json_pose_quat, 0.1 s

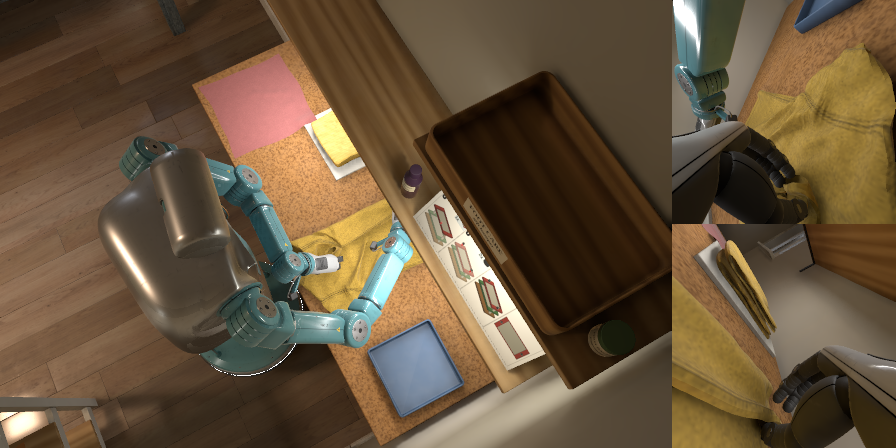R 628 -143 25, 51 14 -85, 50 76 42, 24, tips 15 27 124, 21 66 125, 4 66 125. L 312 -149 30, 13 24 -96, -88 47 0, 26, tips 15 -26 124, 21 -67 125, 4 -67 125. Base. Camera 108 -497 1698, 17 25 -95, 81 -59 -1
{"right": {"position": [0.628, -0.143, 0.025], "rotation": [0.225, 0.310, 0.910, 0.155], "gripper": 0.024, "thumb": [0.015, 0.027, 0.124], "index": [0.021, 0.066, 0.125], "middle": [0.004, 0.066, 0.125]}, "left": {"position": [0.312, -0.149, 0.030], "rotation": [0.118, -0.510, 0.849, 0.072], "gripper": 0.026, "thumb": [0.015, -0.026, 0.124], "index": [0.021, -0.067, 0.125], "middle": [0.004, -0.067, 0.125]}, "base": [0.000, 0.000, 0.000]}

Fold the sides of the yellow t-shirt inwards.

{"right": {"position": [0.627, -0.145, 0.033], "rotation": [0.221, 0.315, 0.911, 0.150], "gripper": 0.033, "thumb": [0.016, 0.021, 0.125], "index": [0.021, 0.068, 0.125], "middle": [0.004, 0.068, 0.125]}, "left": {"position": [0.313, -0.153, 0.036], "rotation": [0.112, -0.507, 0.852, 0.067], "gripper": 0.030, "thumb": [0.015, -0.025, 0.124], "index": [0.021, -0.068, 0.125], "middle": [0.004, -0.068, 0.125]}}
